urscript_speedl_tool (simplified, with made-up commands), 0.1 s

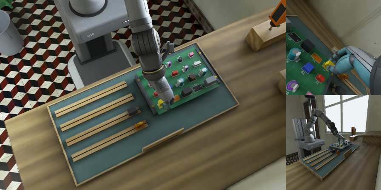R 69 722 280, 0 100 0, 45 0 -89, 10, tips 13 27 104, 19 49 105, 5 49 105. Base. Camera 796, 0 92 38, 100 -1 0

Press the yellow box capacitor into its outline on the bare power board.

speedl(in_tool([-0.003, 0.003, 0.007, 0.00, -0.01, 0.04]), a=5)
rq_move(255)
set_thumb([0.000, 0.000, 0.000])
set_index([0.000, 0.000, 0.000])
set_middle([0.000, 0.000, 0.000])
set_base([0.000, 0.000, 0.00])
